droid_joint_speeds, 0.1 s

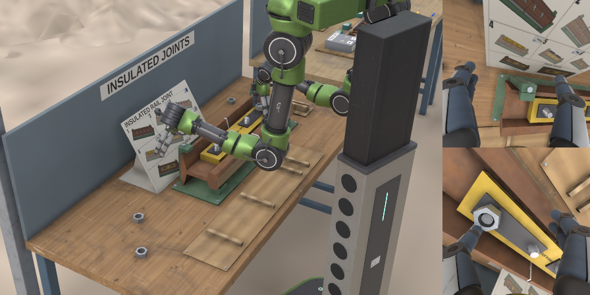R joints -12 10 91 -21 -66 -146, 583 -145 138, 0 0 -100, -95 32 0, 110, tips 0 -64 145, 12 63 147, -12 63 147. L joints 30 0 107 54 -84 85, 544 345 207, 47 -1 -88, 42 -88 23, 126, tips 0 75 145, 12 -74 146, -12 -73 147. Torso joints 768. Base. Camera -1094 1422 1415, 66 -53 -54, -63 -78 0

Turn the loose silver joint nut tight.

[0.11, -0.28, 0.33, 0.07, -0.02, -0.13, 0.11, 0.000, 0.000, 0.000, 0.000, 0.000, 0.000, 0.000, 0.000, 0.000, 0.02, 0.01, -0.02, 0.01, -0.01, -0.02, 0.00, 0.000, 0.000, 0.000, 0.000, 0.000, 0.000, 0.000, 0.000, 0.000, 0.000, 0.001, -0.003, -0.01]
